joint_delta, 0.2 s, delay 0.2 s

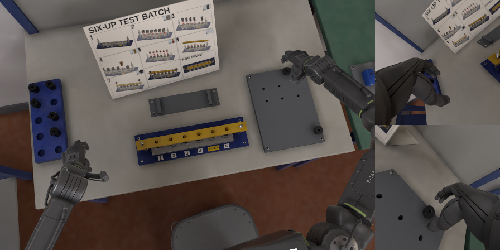R joints 94 58 -121 72 91 -28 16, 620 -417 41, 0 0 -100, 100 4 0, 54, tips 13 6 104, 20 72 106, 6 73 105, -8 34 56, -18 33 50. L joints 106 81 -104 122 67 -63 46, 484 330 186, 0 0 -100, -100 0 0, 52, tips 12 -7 104, 20 -71 105, 5 -72 105, -9 -34 55, -18 -33 50. Torso joints 749. Base. Camera 246 88 1170, 24 -7 -97, -30 -95 0

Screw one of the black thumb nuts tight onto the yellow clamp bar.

R477489504481507516492475t500514500i500487500m500486500l500500500 L500500500499500500500501t500500500i500500500m500500500r500500500l500500500 B500500500
